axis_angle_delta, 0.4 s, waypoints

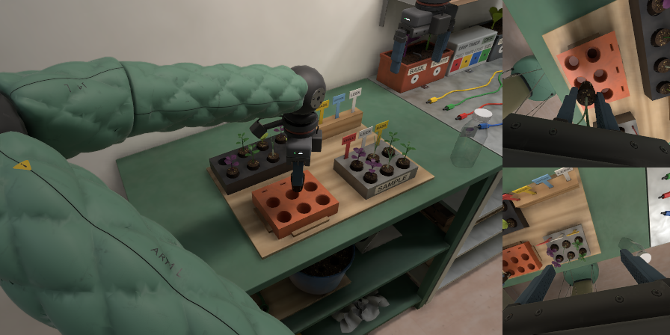R 700 -241 298, 0 0 -100, 0 -100 0, 110. L 620 108 146, 0 0 -100, 87 -50 0, 29. Camera 124 388 670, 71 -25 -66, -38 -92 -6

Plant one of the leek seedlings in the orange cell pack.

right position: 0.1 0.0 0.0; rotation: -0.55 -0.83 0.00 0.1
left position: -1.7 -0.8 -0.9; rotation: -0.60 0.80 -0.06 0.3; gripper: 2.7
